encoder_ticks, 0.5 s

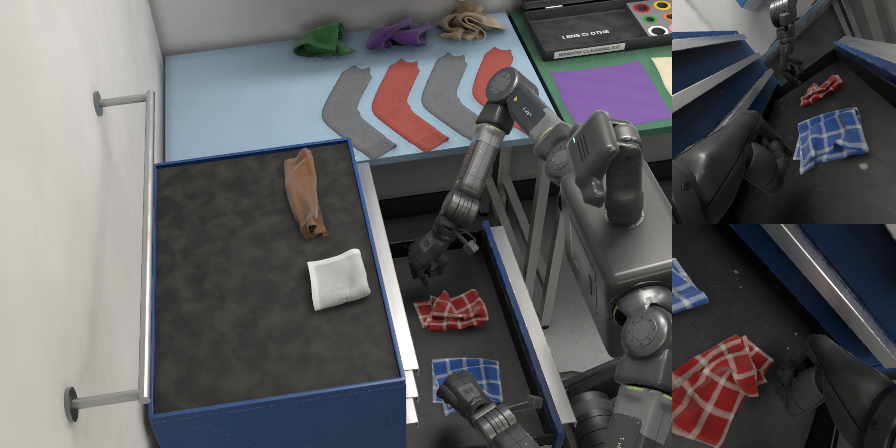R joints 53 83 -86 129 27 -44 62, 341 -315 640, -14 -3 -99, 97 18 -14, 0, tips 21 44 91, 16 59 127, 6 43 75, -10 40 66, -22 39 60. L joints 54 52 -87 118 58 -17 -11, 349 33 654, 9 -36 -93, -25 89 -37, 0, tips 21 -44 81, 17 -47 124, 6 -44 74, -10 -40 66, -22 -39 60. Torso joints 173. Base. Camera 649 1051 2286, -5 -70 -72, -99 13 -6
2653,2991,1071,3515,2355,1544,2754,0,21,44,91,16,59,127,6,43,75,-10,40,66,-22,39,60,2658,2640,1062,3395,2711,1859,1923,0,21,-44,81,17,-47,124,6,-44,74,-10,-40,66,-22,-39,60,173,0,0,2048

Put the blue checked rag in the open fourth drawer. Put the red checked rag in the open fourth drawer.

2653,2991,1071,3514,2355,1544,2754,69,15,-12,123,15,106,124,6,43,75,-10,40,66,-22,39,60,2658,2640,1062,3395,2711,1858,1923,0,21,-45,80,17,-48,125,6,-44,75,-10,-40,66,-22,-39,60,173,0,0,2048
